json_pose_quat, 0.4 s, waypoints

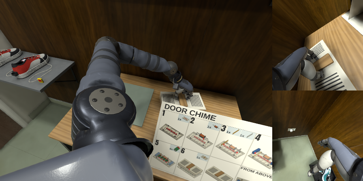R 631 -227 1202, 0 0 -100, 100 0 0, 96, tips 15 -12 123, 21 106 124, 4 106 125, -13 107 122, -28 104 102. L 513 450 842, 1 0 -100, -91 40 -1, 27, tips 15 -17 124, 15 -73 125, 6 -45 62, -10 -43 56, -22 -41 51. Head 69 45. Camera 80 76 1411, 25 66 -71, 93 -36 0
{"right": {"position": [0.631, -0.227, 1.202], "rotation": [0.000, -0.707, -0.707, 0.000], "gripper": 0.096, "thumb": [0.015, -0.012, 0.123], "index": [0.021, 0.106, 0.124], "middle": [0.004, 0.106, 0.125], "ring": [-0.013, 0.107, 0.122], "little": [-0.028, 0.104, 0.102]}, "left": {"position": [0.513, 0.450, 0.842], "rotation": [0.002, -0.546, 0.838, -0.004], "gripper": 0.027, "thumb": [0.015, -0.017, 0.124], "index": [0.015, -0.073, 0.125], "middle": [0.006, -0.045, 0.062], "ring": [-0.010, -0.043, 0.056], "little": [-0.022, -0.041, 0.051]}, "head": [1.203, 0.786]}

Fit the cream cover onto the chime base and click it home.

{"left": {"position": [0.512, 0.450, 0.855], "gripper": 0.033, "thumb": [0.015, -0.013, 0.124], "index": [0.015, -0.080, 0.125], "middle": [0.006, -0.044, 0.071], "ring": [-0.010, -0.041, 0.063], "little": [-0.021, -0.040, 0.057]}, "head": [1.201, 0.786]}
